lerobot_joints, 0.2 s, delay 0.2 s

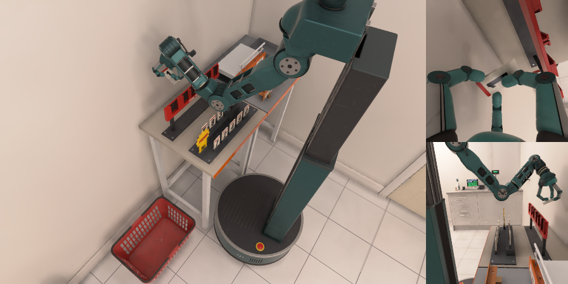R joints -5 33 103 -44 -105 -123, 577 -44 224, 23 -4 -97, -30 95 -11, 36, tips 0 -32 137, 15 9 132, -25 15 137. Torso joints 715. Base. Camera -11 757 1086, 24 -53 -81, -89 -45 3
{"j1.pos": -4.5, "j2.pos": 33.2, "j3.pos": 102.6, "j4.pos": -43.8, "j5.pos": -105.0, "j6.pos": -123.4, "grip.pos": 24, "thumb_x.pos": 0.0, "thumb_y.pos": -32.2, "thumb_z.pos": 136.6, "index_x.pos": 15.3, "index_y.pos": 8.8, "index_z.pos": 131.8, "middle_x.pos": -25.4, "middle_y.pos": 14.7, "middle_z.pos": 136.5, "t1.pos": 714.7, "forward.pos": 0.0, "left.pos": 0.0, "turn_left.pos": 0.0}

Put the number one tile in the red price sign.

{"j1.pos": -7.8, "j2.pos": 25.2, "j3.pos": 119.1, "j4.pos": -48.3, "j5.pos": -100.9, "j6.pos": -120.6, "grip.pos": 14, "thumb_x.pos": 0.0, "thumb_y.pos": -25.0, "thumb_z.pos": 132.8, "index_x.pos": 15.3, "index_y.pos": 9.0, "index_z.pos": 131.8, "middle_x.pos": -15.4, "middle_y.pos": 7.7, "middle_z.pos": 131.5, "t1.pos": 714.7, "forward.pos": 0.0, "left.pos": 0.0, "turn_left.pos": 0.0}
